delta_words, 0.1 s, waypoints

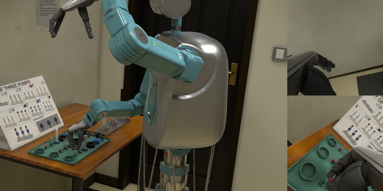R -258 710 1669, 0 100 0, -92 0 40, 2, tips 14 37 124, 22 56 126, 4 52 124. L -221 156 1294, 0 100 0, 99 0 11, 96, tips 15 12 123, 21 -106 124, 4 -106 125. Base. Camera 761, 2 26 97, 100 -7 0

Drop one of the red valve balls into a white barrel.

R right 15 up 74 away 46 close 2t502511496i499489496m500499499 L right 0 tipaway 0 B500500500
